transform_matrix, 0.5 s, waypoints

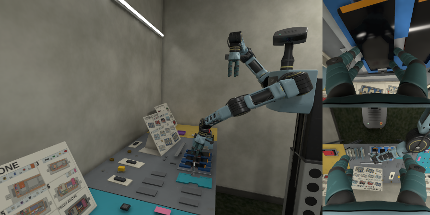R 347 28 574, 0 0 -100, 0 100 0, 112, tips 19 -66 131, 19 66 131, -19 66 131, -19 -66 131. L 547 10 30, 24 -6 -97, 22 98 -1, 71, tips 18 45 131, 19 -42 131, -19 -39 131, -19 40 131. Base. Camera 430 1224 521, 30 -94 -15, -95 -31 2
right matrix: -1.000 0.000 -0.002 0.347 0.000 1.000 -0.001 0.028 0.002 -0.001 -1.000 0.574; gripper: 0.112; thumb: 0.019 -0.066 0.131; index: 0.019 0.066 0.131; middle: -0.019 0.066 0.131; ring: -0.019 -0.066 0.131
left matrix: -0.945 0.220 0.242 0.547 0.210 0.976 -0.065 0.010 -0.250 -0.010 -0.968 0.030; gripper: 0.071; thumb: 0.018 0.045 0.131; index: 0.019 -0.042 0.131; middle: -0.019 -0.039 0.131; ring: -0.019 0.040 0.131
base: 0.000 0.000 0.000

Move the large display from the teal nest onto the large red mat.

right matrix: -1.000 0.000 -0.003 0.347 0.000 1.000 -0.002 0.028 0.003 -0.002 -1.000 0.574
left matrix: -0.945 0.220 0.242 0.547 0.211 0.975 -0.064 0.010 -0.251 -0.010 -0.968 0.030; gripper: 0.080; thumb: 0.018 0.048 0.131; index: 0.019 -0.047 0.131; middle: -0.019 -0.047 0.131; ring: -0.019 0.047 0.131
